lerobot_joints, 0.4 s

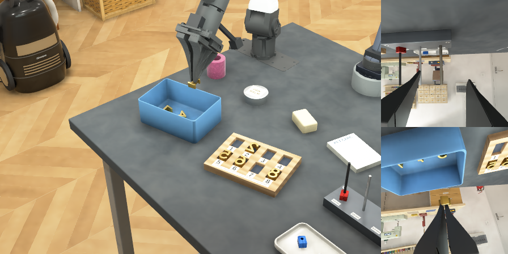R joints 17 -11 122 25 95 4, 405 -204 126, 69 13 -72, -19 98 -1, 3. L joints -2 -40 157 2 81 -19, 348 295 94, 87 -13 -48, 26 94 21, 75. Camera 1136 585 797, -54 -59 -60, -72 69 -4
{"right_j1.pos": 17.2, "right_j2.pos": -10.9, "right_j3.pos": 122.0, "right_j4.pos": 25.0, "right_j5.pos": 94.6, "right_j6.pos": 4.2, "right_grip.pos": 4, "left_j1.pos": -1.7, "left_j2.pos": -40.3, "left_j3.pos": 157.2, "left_j4.pos": 2.3, "left_j5.pos": 80.8, "left_j6.pos": -18.9, "left_grip.pos": 100}

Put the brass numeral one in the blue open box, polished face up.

{"right_j1.pos": 6.1, "right_j2.pos": -13.3, "right_j3.pos": 128.3, "right_j4.pos": 21.5, "right_j5.pos": 87.3, "right_j6.pos": -3.1, "right_grip.pos": 0, "left_j1.pos": -1.7, "left_j2.pos": -40.3, "left_j3.pos": 157.2, "left_j4.pos": 2.3, "left_j5.pos": 80.8, "left_j6.pos": -18.9, "left_grip.pos": 100}
